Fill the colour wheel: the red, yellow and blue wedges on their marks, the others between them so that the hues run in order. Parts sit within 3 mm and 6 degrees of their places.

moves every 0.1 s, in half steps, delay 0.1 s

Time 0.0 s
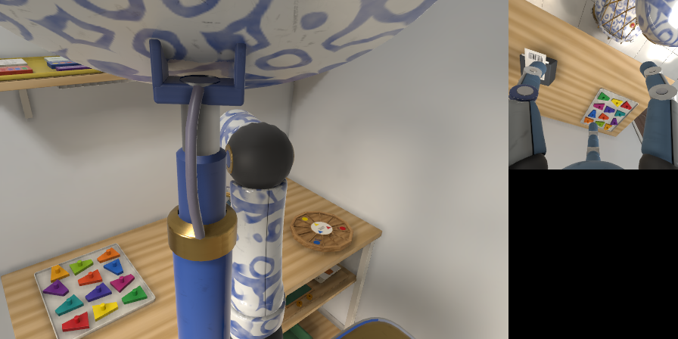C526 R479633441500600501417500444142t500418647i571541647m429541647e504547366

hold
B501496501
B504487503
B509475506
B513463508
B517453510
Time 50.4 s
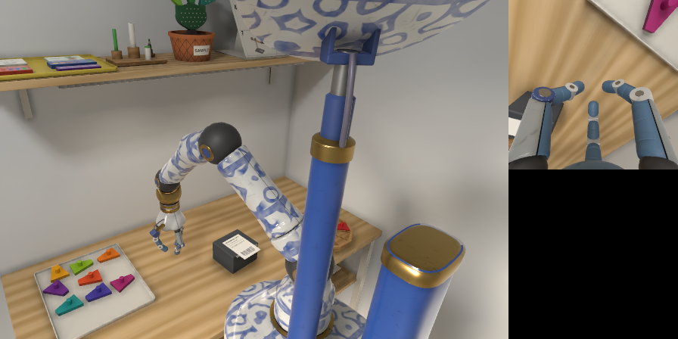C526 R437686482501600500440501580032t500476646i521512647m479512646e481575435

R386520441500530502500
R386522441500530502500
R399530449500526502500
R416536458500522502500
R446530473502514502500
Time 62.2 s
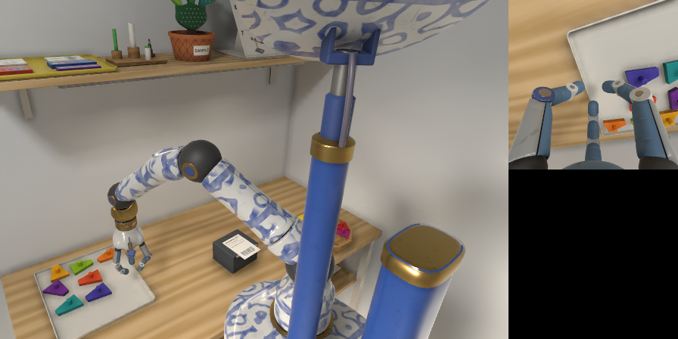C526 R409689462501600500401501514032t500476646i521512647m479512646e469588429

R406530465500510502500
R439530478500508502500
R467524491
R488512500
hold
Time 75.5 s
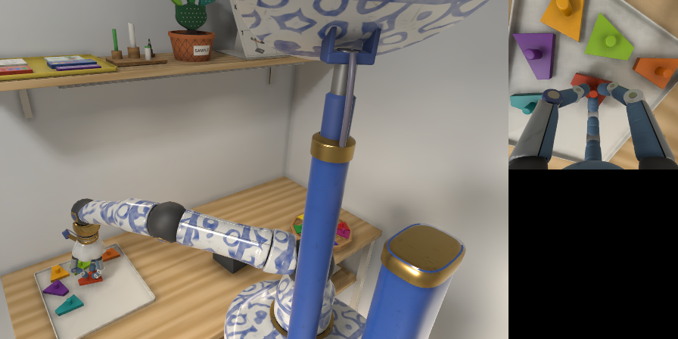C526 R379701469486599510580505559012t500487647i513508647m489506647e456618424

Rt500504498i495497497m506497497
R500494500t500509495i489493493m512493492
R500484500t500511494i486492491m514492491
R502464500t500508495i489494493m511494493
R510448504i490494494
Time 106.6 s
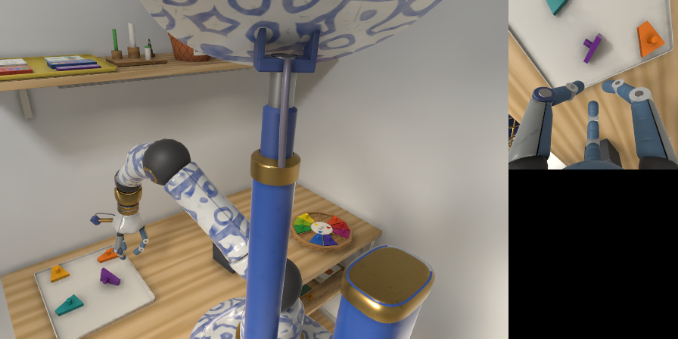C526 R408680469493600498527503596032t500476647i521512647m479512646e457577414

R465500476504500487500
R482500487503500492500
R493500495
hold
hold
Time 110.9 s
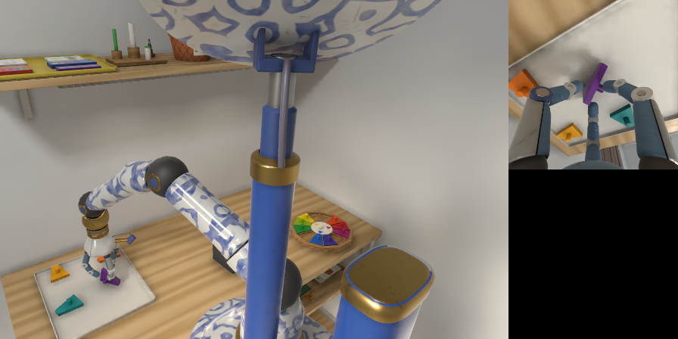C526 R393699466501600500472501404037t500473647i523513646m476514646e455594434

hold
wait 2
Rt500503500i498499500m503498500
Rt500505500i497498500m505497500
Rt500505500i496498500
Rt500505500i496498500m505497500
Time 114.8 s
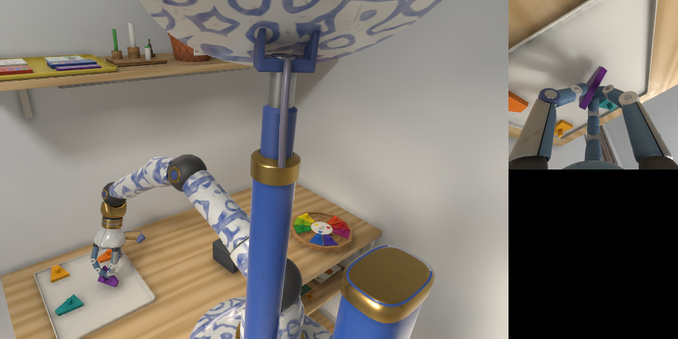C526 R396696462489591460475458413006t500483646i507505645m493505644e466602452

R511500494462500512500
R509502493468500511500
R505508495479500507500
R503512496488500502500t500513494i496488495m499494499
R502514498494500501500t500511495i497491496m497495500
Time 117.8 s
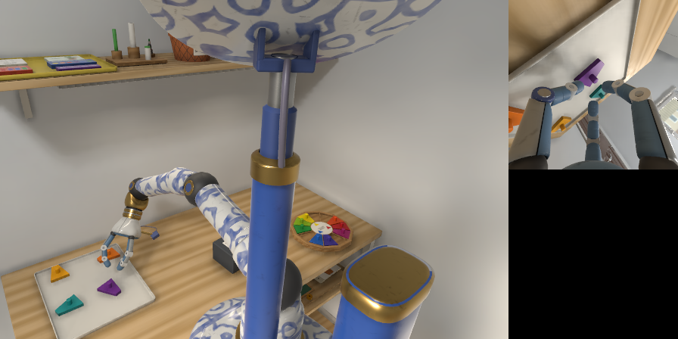C526 R401691470482577439480436426032t500475647i520512646m480512646e471613460

R497486481531492497500
R496494477541488495500
R498500475550484494500
R498506473552482492500e472422426
R496512473550484490500
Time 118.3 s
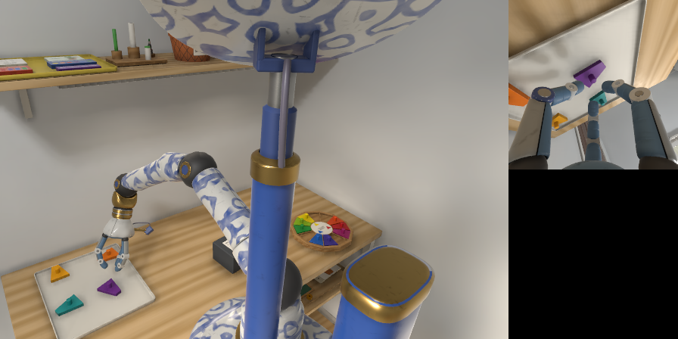C526 R400690465490593466487465407032t500475647i521512646m480512646e467592448

R496514477544486489500
R497512481538486490500
R498510488527490494500
R497508491517494497500
R499504496
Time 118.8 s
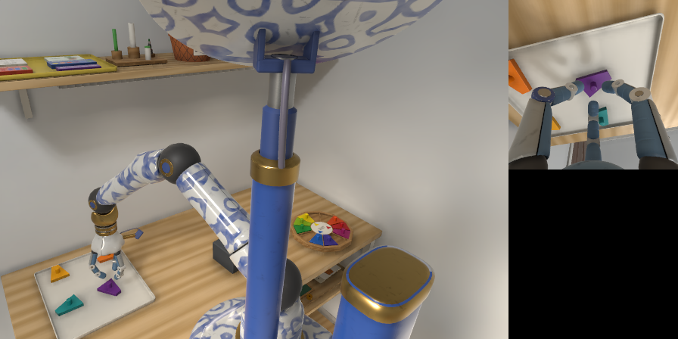C526 R400694461499600498497498400032t500475647i521512646m480512646e461585434

R500500498502500498500
hold
hold
hold
R494510497t500505500i496498500m504498500
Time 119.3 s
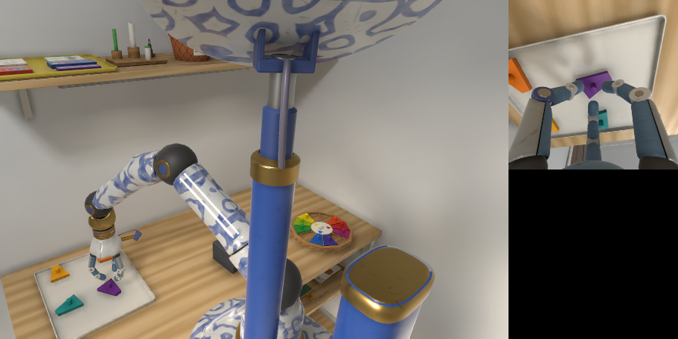C526 R400694461500600500497500400032t500475647i521512646m480512646e460585433

R491520494500498500500
R491532492t500505500i496498500m504497500
R495536495t500505500i496498500m504497500
R496528497t500505500i496498500m504497500
R498516500t500505500i496498500m504498500
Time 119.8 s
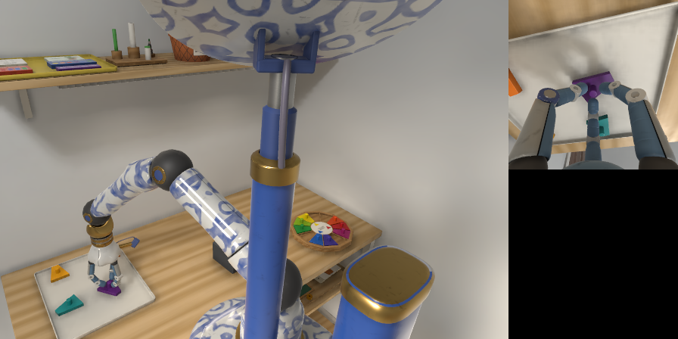C526 R398702460500600500498500400018t500483647i515509647m485508647e457590434

Rt500505500i496497500m505498500
Rt500505500i496497500m505498500
Rt500505500i496497500m505497500
Rt500503499i497498498m504498498
R502494500t500507496i491495494m510494494
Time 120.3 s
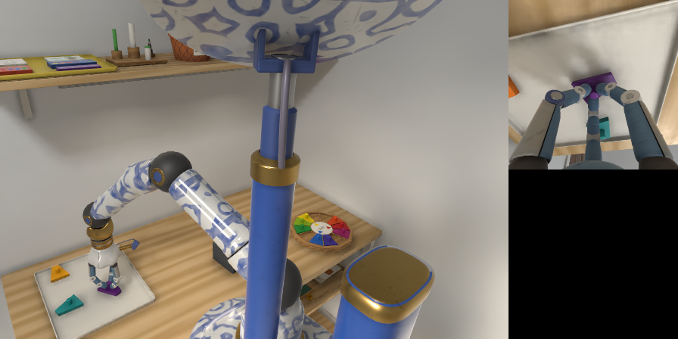C526 R398702460500600500498500400010t500488647i512507647m489507648e457590434

R502486500t500512493i485492490m515491489
R502464500t500513493i484491490m516490489
R508446503500504500500t500512493
R531442511500516500500
R560446520500530500500
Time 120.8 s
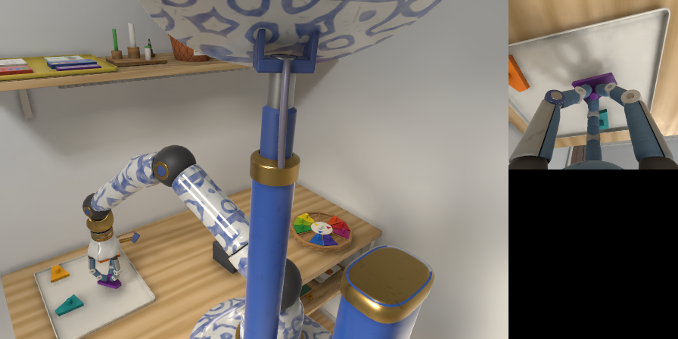C526 R401692461500600500493500400008t500489646i511506646m489507646e461583433

R590458533500546500500
R613472541500558498500
R624482547498564498500
R626484545498564498500
R626486545500564498500
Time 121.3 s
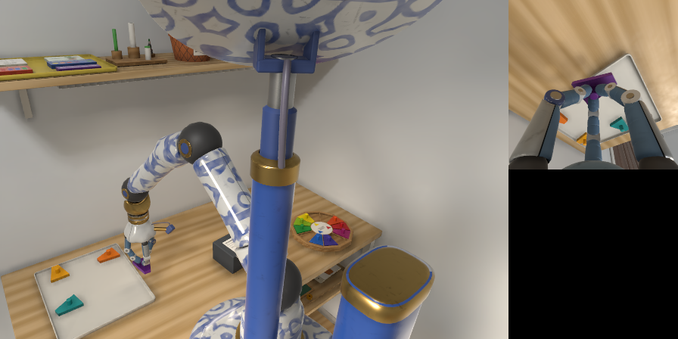C526 R433684472500600500440500420008t500489646i511506646m489507646e477569432

R628486548500566498500e550468494
R626488547498564498500e545474497
R626490547498564498500
R626492547500566498500
R626494545500566498500
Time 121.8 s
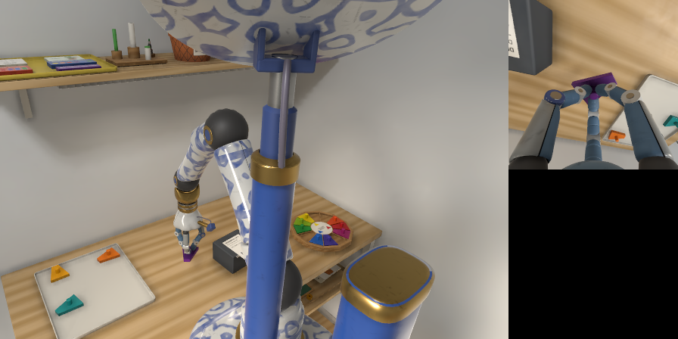C526 R467682485500600500405500469008t500489646i511506646m489507646e491562432

R626494545500564498500
R626496547500564500500
R626498547500566500500
R626498547500564498500
R626500547500564498500
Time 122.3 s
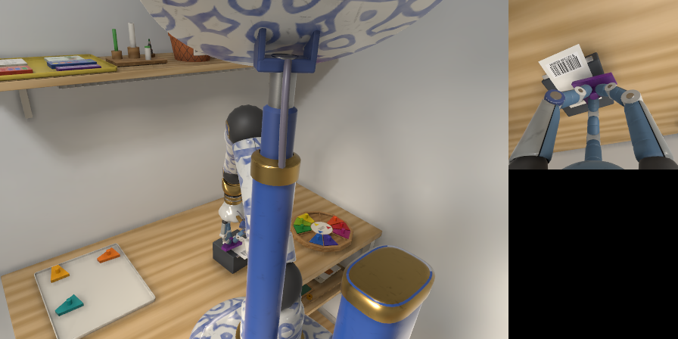C526 R501681497499600500404499528008t500489646i511506646m489507646e501562437

R626502547500564498500
R626504547500564498500e526524541
R626506547500566498500e527530545
R624506547500564500500e533534548
R626508545500564500500
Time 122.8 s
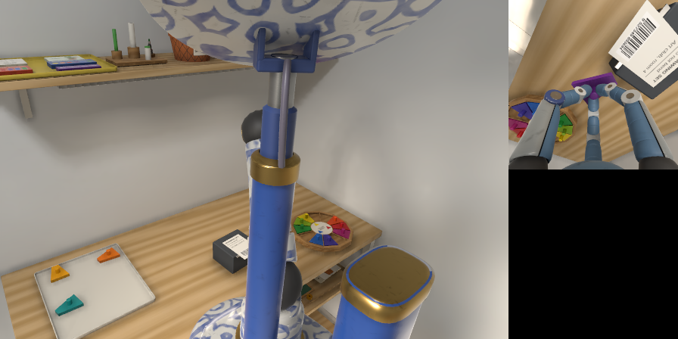C526 R531682508499600499433500574008t500489646i511506646m489507646e510569449

R626510545500564498500
R626510547500564498500
R626512547502566498500
R628514548502566498500
R626516547502564498500
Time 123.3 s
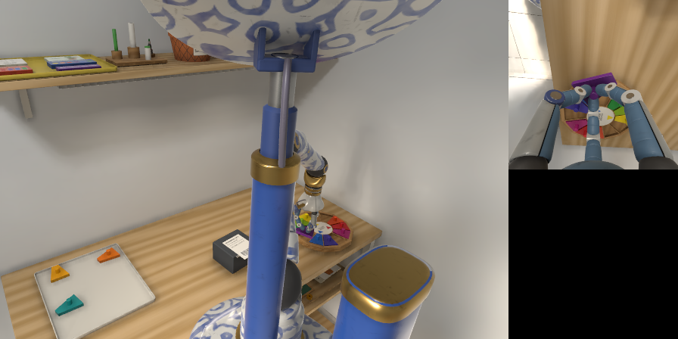C526 R566685520500600499487501599008t500489646i511506646m489507646e524584462

R624518547500564498500
R613518541500558498500
R594520534502548498500i484493491
R561532524504532499500
R532540513502516500500
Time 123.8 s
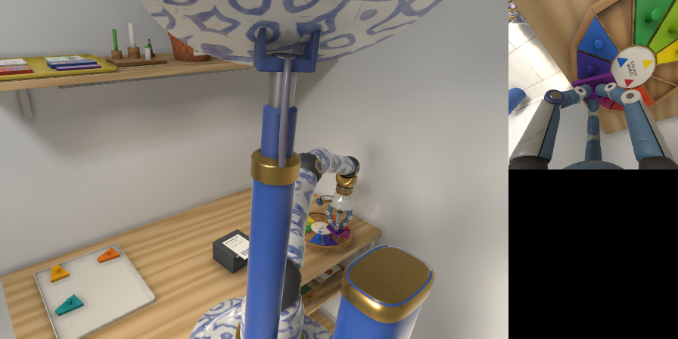C526 R593692530500600499534501594008t500489646i511507646m489507646e543606470

R511534506
R504522503
R500510502502500498500
hold
R498500500
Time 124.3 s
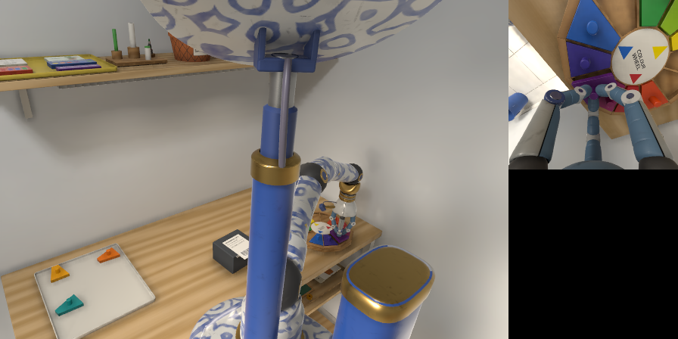C526 R594696531500600500536500593008t500489646i511507646m489507646e544610470

hold
hold
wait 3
R498502498500496500500
R497504495
hold
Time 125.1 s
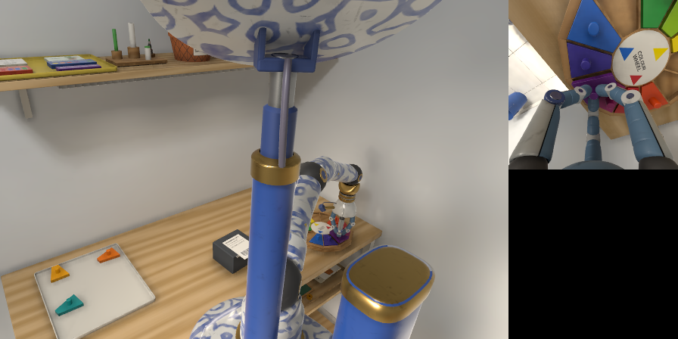C526 R593697530500600500534500594008t500489646i511507646m489507646e544609470

R500504500
R500508500
R500512500
R500510500
R500506500
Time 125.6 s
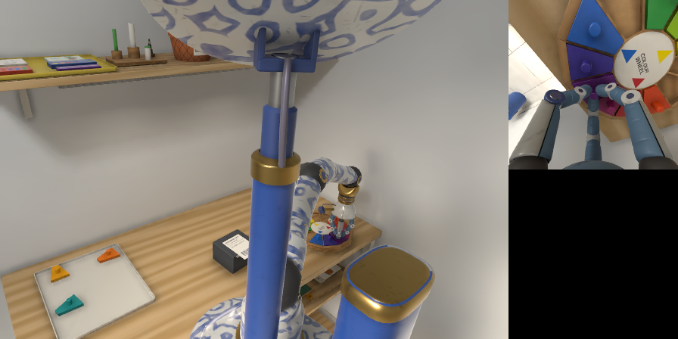C526 R593699530500600500534500594008t500489646i511507646m489507646e544610471

R500502500
hold
R500500500
hold
Rt500506497i492496496m508495495
R500502500t500501500i499500500m501500500
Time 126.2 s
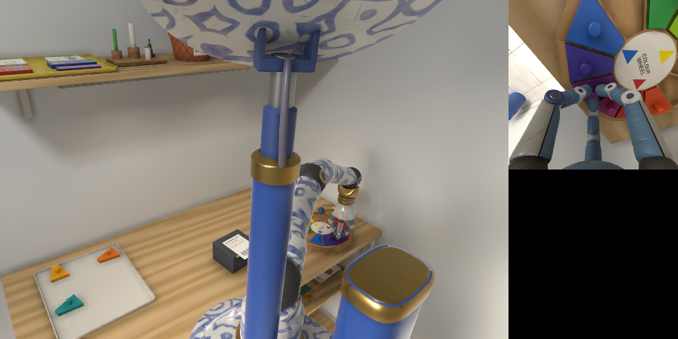C526 R593700530500600500534500594008t500489646i511507646m489507646e544610471

Rt500499500i501500500m499500500
Rt500498500i501501500m499501500
Rt500498500i502501500m499501500
Rt500497500i502501500m498501500
R500496500t500491500i508504500m492504500
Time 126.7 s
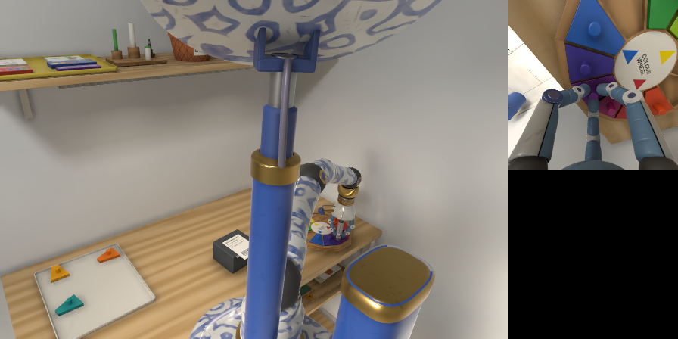C526 R593700530500600500534500594014t500486647i513508646m487508647e544611471

R500488500t500491500
R498476498t500493500
R496462497500498500500i503502500
R479460492500494500500
R454470482500490500500t500499500e452450496
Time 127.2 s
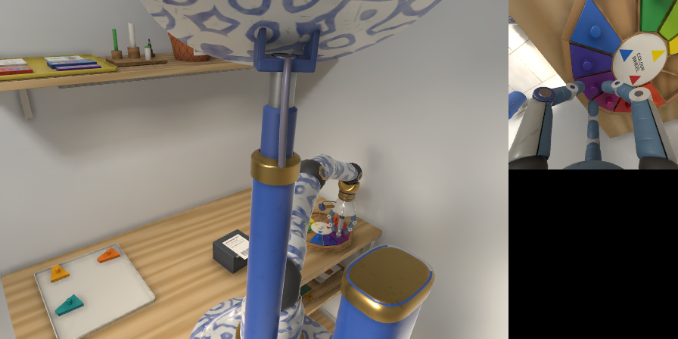C526 R592693529500600501532499595031t500476647i521512646m479512647e542605470

R424480469500484500500
R399482459498476500500
R383482450498472500500
R375482449498470502500
R375484449498470502500
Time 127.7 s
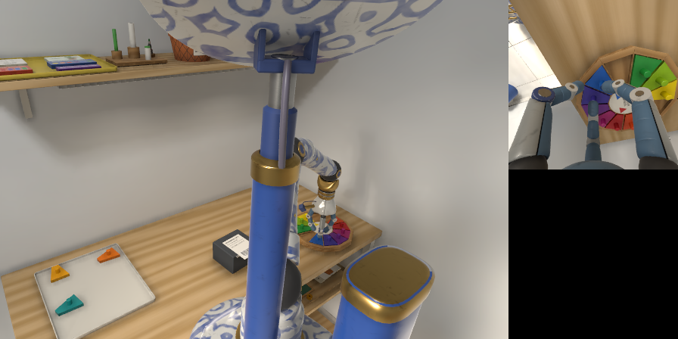C526 R565688519500600501511499599032t500476647i521512646m479512647e522584463

R375486449498470500500
R375486449498470500500
R373488448498470502500e437452449
R377490449498472502500
R375490449498472500500
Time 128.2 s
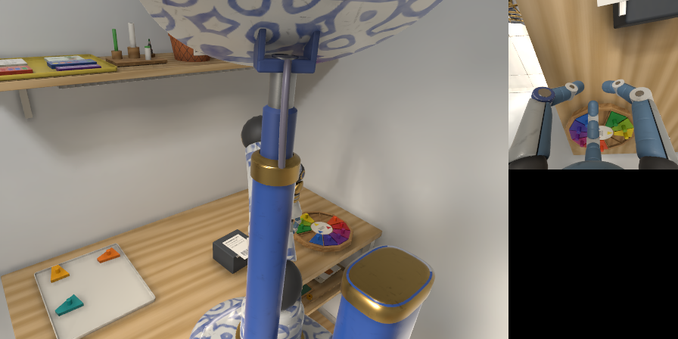C526 R532685505500600501484499599032t500476647i521512646m479512647e505570449

R375492449498470500500
R377494449498470502500
R377494449498470502500
R377494449500472500500
R375496449500472500500
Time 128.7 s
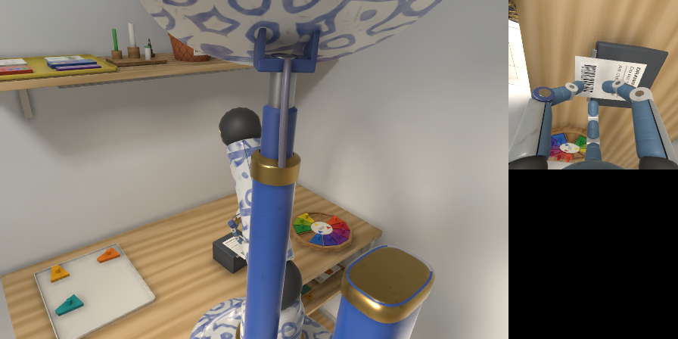C526 R495683490501600501456500590032t500476647i521512646m479512647e494562435

R379500449498470502500
R379500449498470502500e457498465
R377502449500472502500
R377502449500472502500
R377504449500470500500
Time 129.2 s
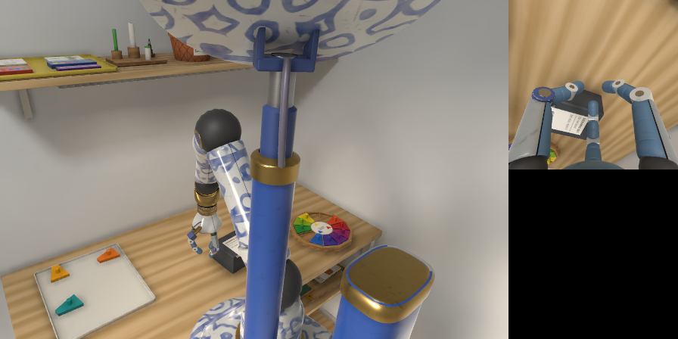C526 R465684478500600500435500576032t500476647i521512646m479512647e482562425

R378504451500470500500
R377506449498470502500
R377506449498472502500
R377508449500472502500
R376510451500470502500
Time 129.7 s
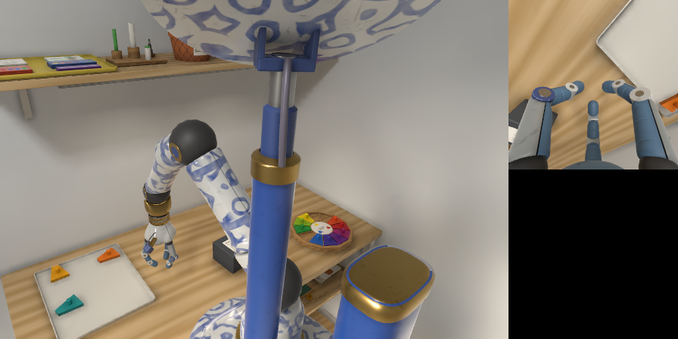C526 R428686463501600500416501554032t500476647i521512646m479512647e470567419

R376512451500470502500e445540479
R379512449500472502500
R377512449500472502500
R376514451500470502500
R374516451500470502500
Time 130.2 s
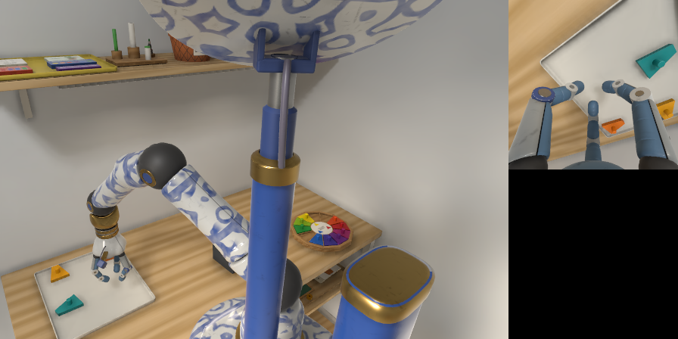C526 R398689451501600499405501532032t500476647i521512646m479512647e454581414

R386522455502474502500
R399528459502476502500
R426530469500482502500
R456526485499490504500
R481516495499496504500
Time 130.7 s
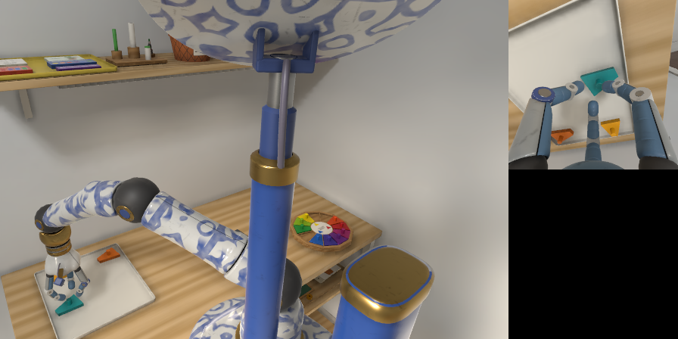C526 R375696441501600500401501513032t500476647i521512646m479512647e443598412

R494506499500498502500
hold
hold
hold
hold
R500512500t500505500i496498500m505497500
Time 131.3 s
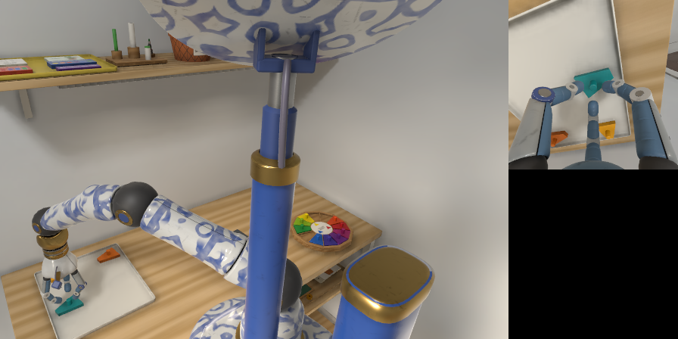C526 R374696441500600500401500513032t500476647i521512646m479512647e443599412

R502522500
R502526502t500505500i496498500m505497500
R500522500t500505500i496498500m505497500
R500514500t500505500i496498500m505497500
Rt500505500i496498500m505497500
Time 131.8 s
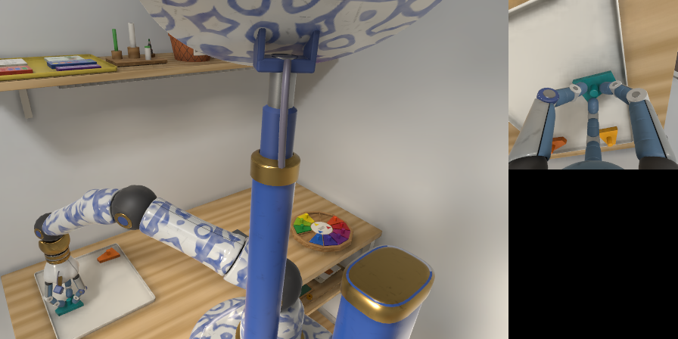C526 R375702441500600500401500513019t500483647i516510646m485508647e441602413

Rt500505500i496497500m505497500
Rt500505500i496497500m505497499
Rt500501500i496497500m501499499
R500498500t500504498i494497497m507496496
R500494500t500509495i489493493m513493492
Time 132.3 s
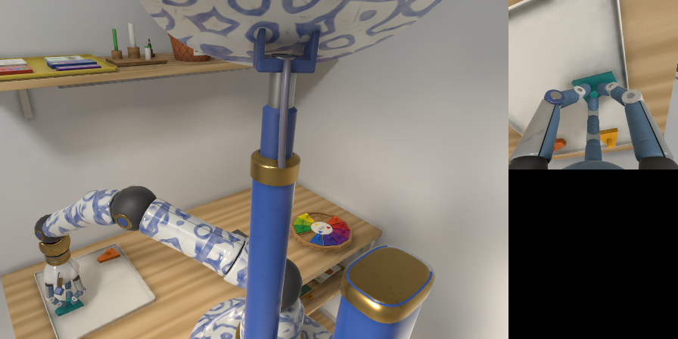C526 R375702441500600500401500513011t500487647i512507647m489506647e442602413

R500484500t500510495i489494493
R504464501500502500500
R510444504500506500500
R530440515500516500500
R556444530500528500500e534434493
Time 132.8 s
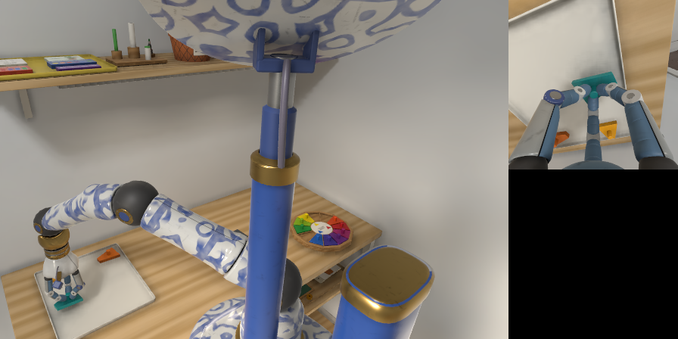C526 R376693442500600500401500516009t500488647i512507646m490506646e445594412

R586458543500544498500
R609468553500556498500t500509495i489493493m512493493
R620476558500562498500t500511494i487492492m513492492
R624478561500562498500t500512494i486491491m515491491
R622482559498562498500t500512493i485491490m516490490
